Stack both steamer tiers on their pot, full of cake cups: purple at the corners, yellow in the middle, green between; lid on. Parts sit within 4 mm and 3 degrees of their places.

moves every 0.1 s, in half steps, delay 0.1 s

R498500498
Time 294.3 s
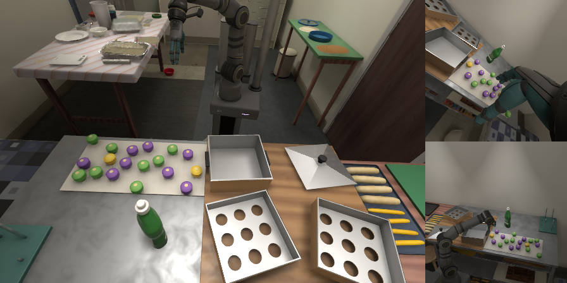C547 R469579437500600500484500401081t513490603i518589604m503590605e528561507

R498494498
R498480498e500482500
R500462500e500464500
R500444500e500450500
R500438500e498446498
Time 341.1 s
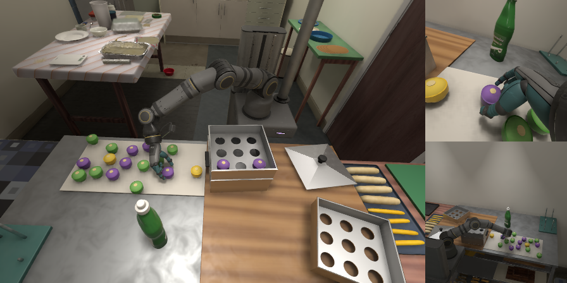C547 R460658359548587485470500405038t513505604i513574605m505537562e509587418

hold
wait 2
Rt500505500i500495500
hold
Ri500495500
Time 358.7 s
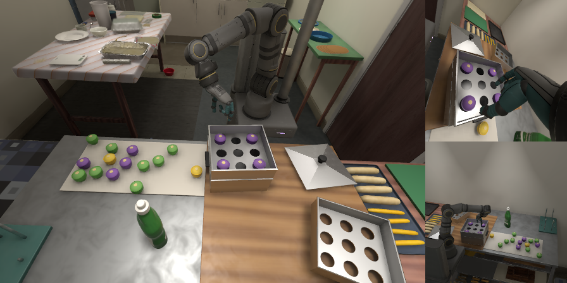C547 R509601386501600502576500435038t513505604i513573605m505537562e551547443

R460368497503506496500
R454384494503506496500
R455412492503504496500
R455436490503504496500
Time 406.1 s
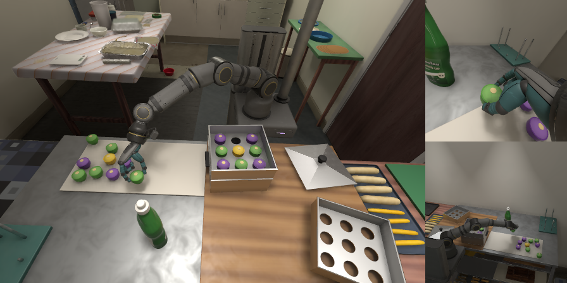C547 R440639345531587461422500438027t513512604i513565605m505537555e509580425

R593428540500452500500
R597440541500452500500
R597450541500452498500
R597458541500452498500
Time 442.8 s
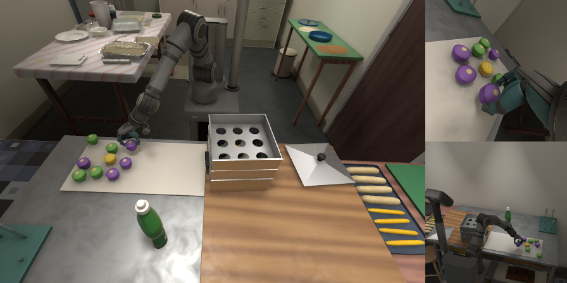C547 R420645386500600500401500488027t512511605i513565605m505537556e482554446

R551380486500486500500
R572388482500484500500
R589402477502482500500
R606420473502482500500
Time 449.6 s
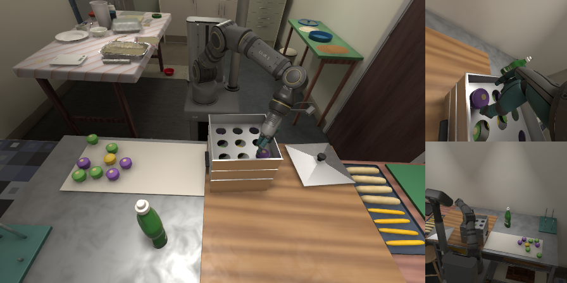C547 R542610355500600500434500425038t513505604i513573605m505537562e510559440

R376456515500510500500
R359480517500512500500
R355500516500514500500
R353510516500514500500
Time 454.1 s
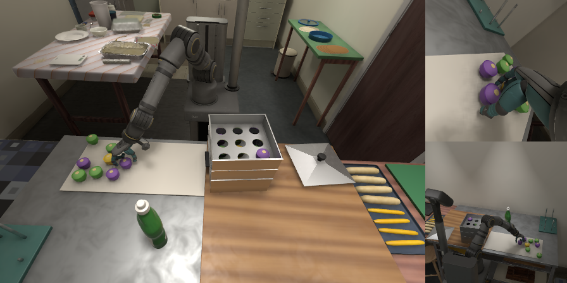C547 R416659369500600500407500464038t513505604i513573605m505537562e476565433

hold
Rt500505500i500495500
hold
Rt500505500i500495500
Rt500504500i500495500
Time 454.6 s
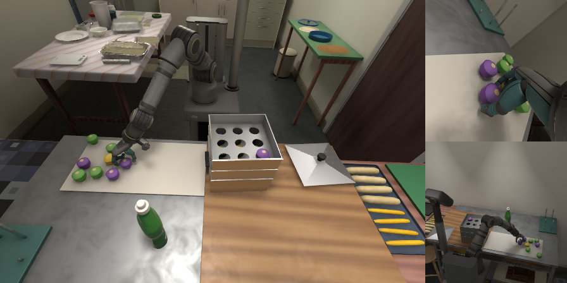C547 R416659369500600500407500464031t513509604i513569605m505537562e476565433

Rt500504500i500495500
Rt500504500i500495500
Rt500502500i500498500
Rt500506499i501494499m500500498
R500492500m500500497
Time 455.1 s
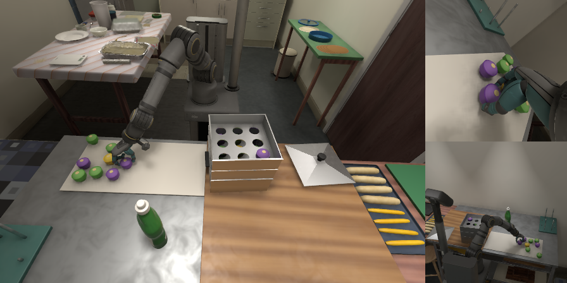C547 R416659369500600500407500464027t513511604i513565605m505537562e476565433

R500480500t500508499i500492499
R502456500i500493499m500500497
R504430499
R511404498m500500497
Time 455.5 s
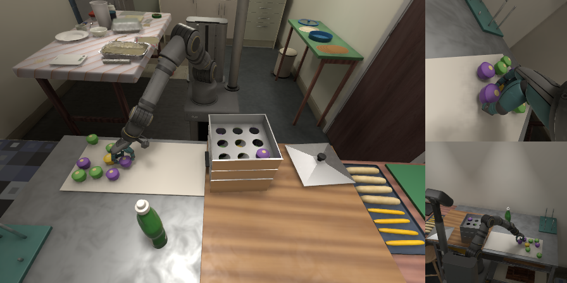C547 R417653369500600500407500464027t513512604i512565605m505537558e476562435

R523382496500498500500
R540372493500496500500
R563374488m500500498
R584386484500496500500
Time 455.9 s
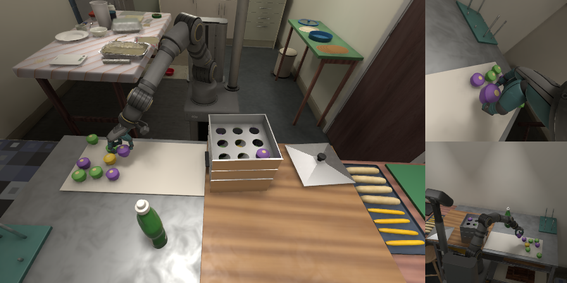C547 R422633368500600500407500463027t513511604i512565605m505537556e480555444

R603402481500496500500
R617420479500494500500
R630438477
R634450476500494498500
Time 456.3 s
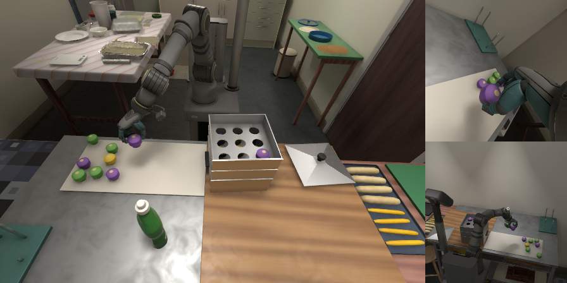C547 R441619365500600500408499460027t513511604i512565605m505537554e486551451

R638458475500494498500
R638460475
R638460475500494500500
R638460475
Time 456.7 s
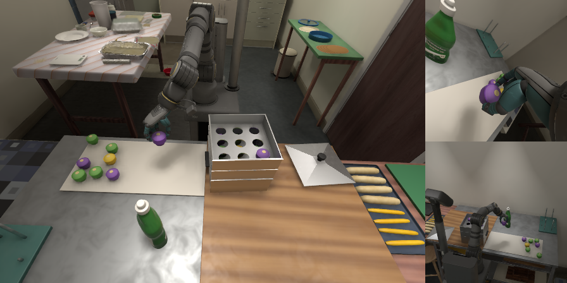C547 R464612361500600500410500457027t513511604i512565605m505537554e491550452

R638462475502494500500
R638462475
R640464475500494498500
R640474475
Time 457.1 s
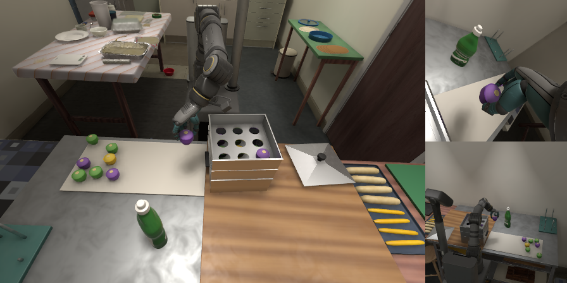C547 R487605357500600500411500455027t513511604i512565605m505537554e496552448

R640490475500494500500
R625516479500496500500e532530455
R600548483
R565564489500498498500
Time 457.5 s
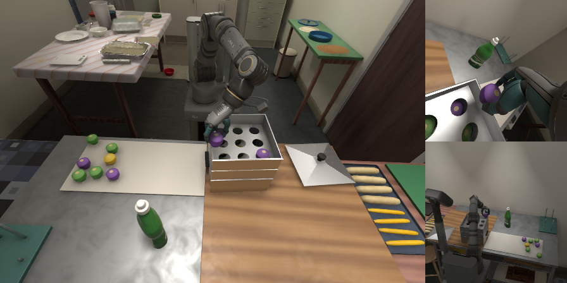C547 R508606353500600500412500453027t513511604i512565605m505537554e502556442

R534562494
R513546498
R502526498
hold
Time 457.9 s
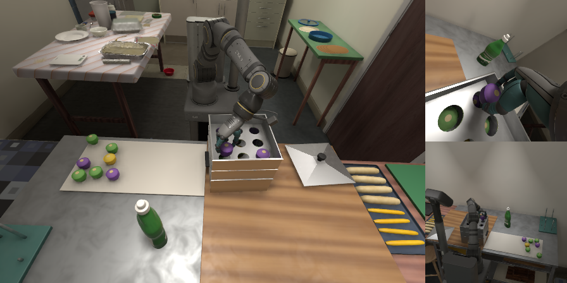C547 R513615353500600500412500452027t513511604i512565605m505537554e503558439

R498504500
hold
hold
hold
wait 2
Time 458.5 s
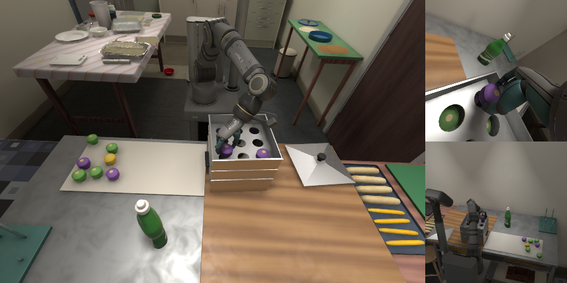C547 R513616353500600500412500452027t513511604i512565605m505537554e503558439

hold
R496498499
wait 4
R498512500
R500524500
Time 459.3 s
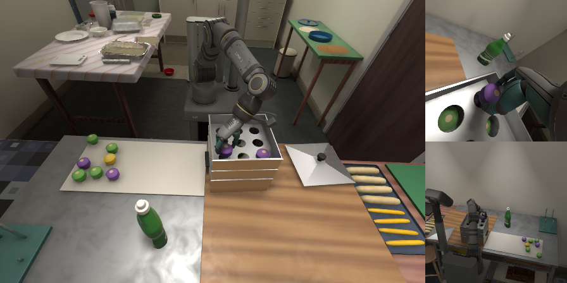C547 R513616353500600500412500452027t513511604i512565605m505537554e503558439

R500532500
R498532500
R498528500
R498522500
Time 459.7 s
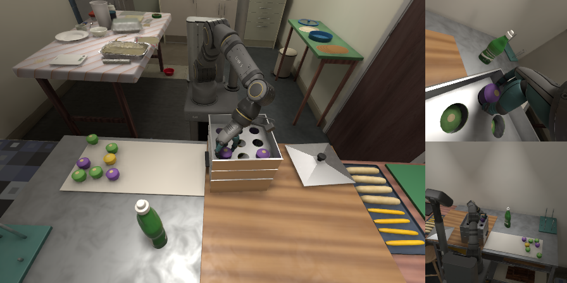C547 R513621353500600500412500452027t513511604i512565605m505537554e503559438

R498514500
hold
hold
hold
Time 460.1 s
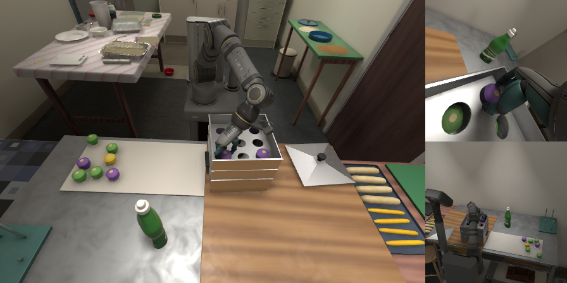C547 R513623353500600500412500452027t513511604i512565605m505537554e504559438

hold
Rt500504500i500496500
Rt500501500i500499500
Rt500499500i500501500
Rt500498500i500502500
Rt500498500i500502500
Rt500497500i500503500
Rt500495500i500506500m500500503
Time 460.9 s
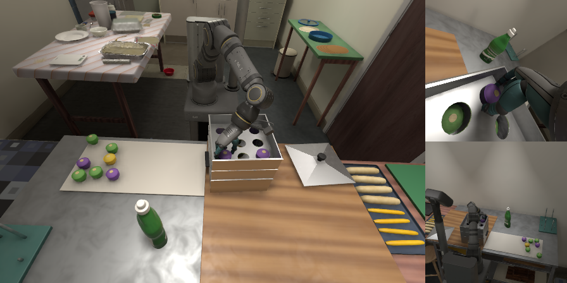C547 R513623353500600500412500452030t513509604i512568605m505537554e503559438

Rt500496500m500500505
Rm500500505
Rm500500504
R500490502m500500503
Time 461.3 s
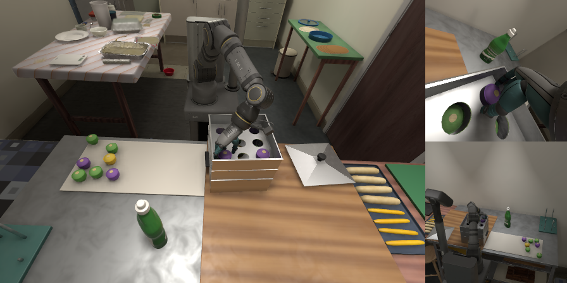C547 R513623353500600500412500452037t512505604i512573605m505537559e503559438

R500474502
R498446502
R494420501m500500501
R469414503
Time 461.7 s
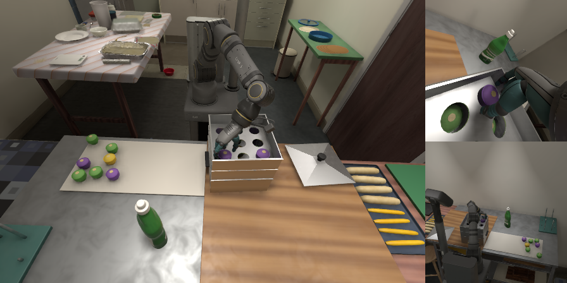C547 R513618353500600500412500452038t513505604i512573605m505537562e503558439

R428432504502500502500
R390462504504500503500
R367492504506500503500
R362514503506500503500
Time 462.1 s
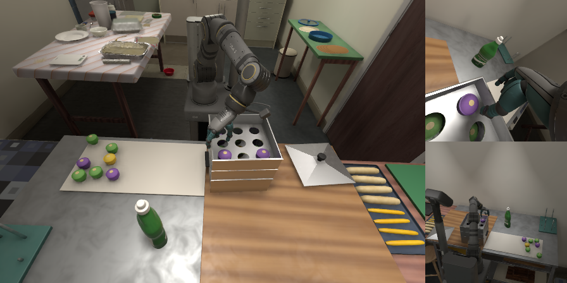C547 R501608353500600501412500452038t513505604i512573605m505537562e499555443

R360526502506500503500
R360534502506500503500
R362536503506500503500
R362540503506500503500
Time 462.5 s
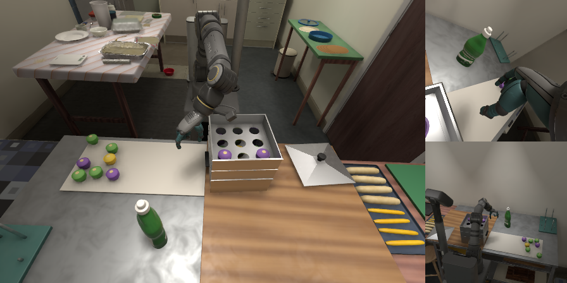C547 R478612354498600505412500452038t513505604i512573605m505537562e493554444

R363544505505500505500
R364546503505500505500
R366548503505500505500
R366550503506500503500
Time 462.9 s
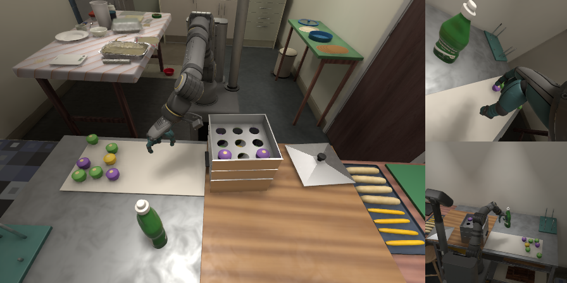C547 R456619354496600508412500452038t513505604i512573605m505537562e488556441

R367552504506500503500
R367554504506500503500
R372560503506500503500e445538466
R374566503505500505500
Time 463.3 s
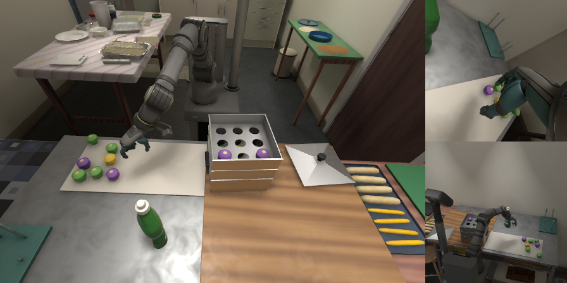C547 R434628355494599512412501452038t513505604i512573605m505537562e480561436

R378572504
R392578502504500503500
R413582501
R439576502502500502500
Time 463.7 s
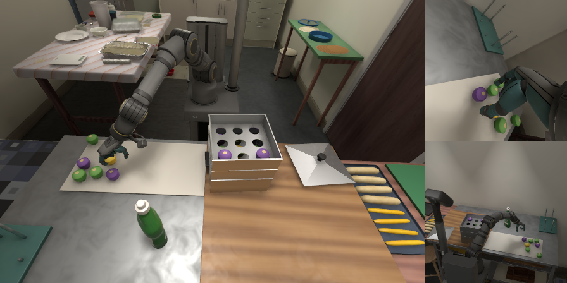C547 R414640355493599515412501452038t513505604i512573605m505537562e471570430

R463564502
R484544501
R494526501
hold
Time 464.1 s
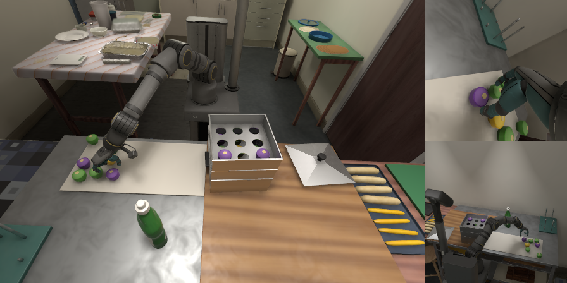C547 R408650355492599515412500452038t513505604i512573605m505537562e469574427

hold
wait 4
R502500500
hold
hold
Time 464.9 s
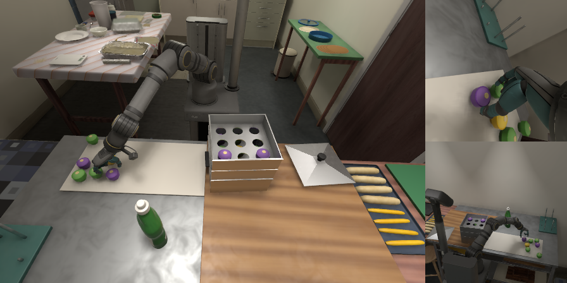C547 R408651355492599515412500452038t513505604i512573605m505537562e469574427

hold
R502512500
R502524500
R502536500
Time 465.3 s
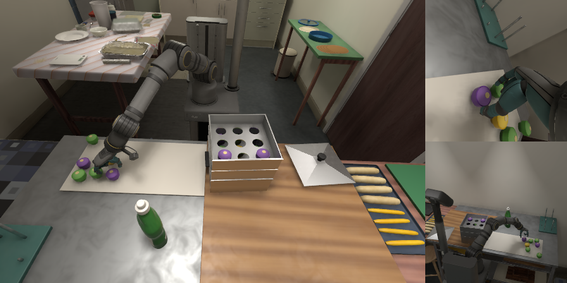C547 R408653356492599515412500452038t513505604i512573605m505537562e469575427

R502536500
R502528498
R500518500
R500508500
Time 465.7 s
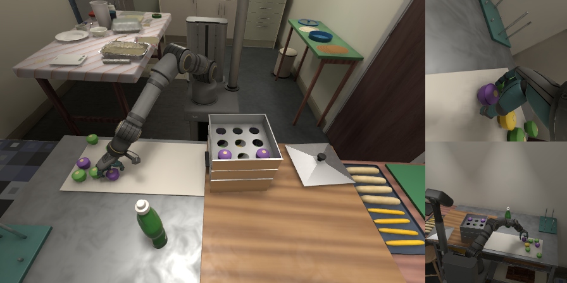C547 R409658355492599515412500452038t513505604i512573605m505537562e469577425

hold
R500502500
hold
hold
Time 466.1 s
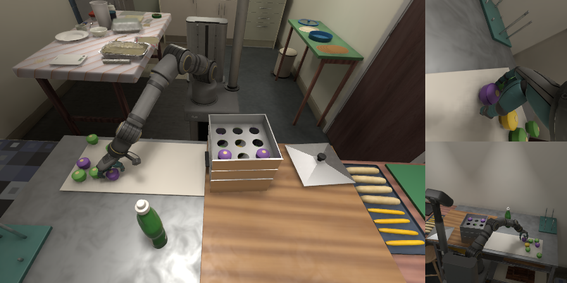C547 R408658355492599515412500452038t513505604i512573605m505537562e469577425

hold
Rt500505500i500495500
hold
Rt500505500i500495500
Rt500504500i500495500
Rt500504500i501495500
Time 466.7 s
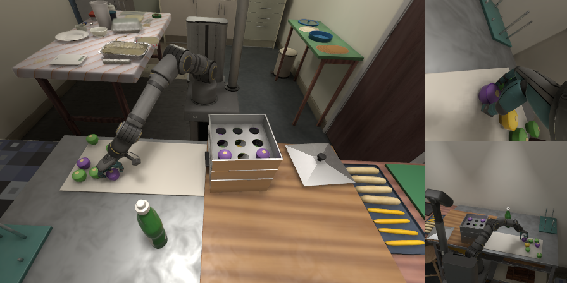C547 R408658355492599515412500452029t513510604i512567605m505537562e469577425

Rt500504500i501495500
Rt500502500i500498500
Rt500506500i500494499m500500498
R500492500m500500497
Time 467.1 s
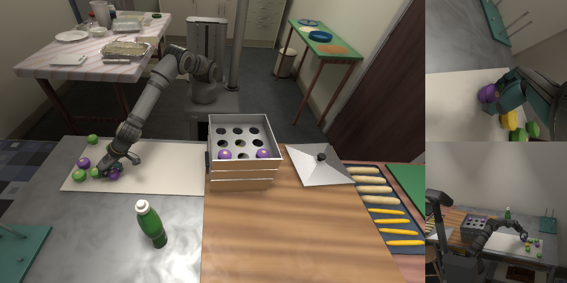C547 R408658355492599515412500452027t513511604i512565605m505537562e469577425

R500478500t501508499i501492499
R502454500502498500500m500500497
R506428501500496500500
R519406505500494500500m500500497
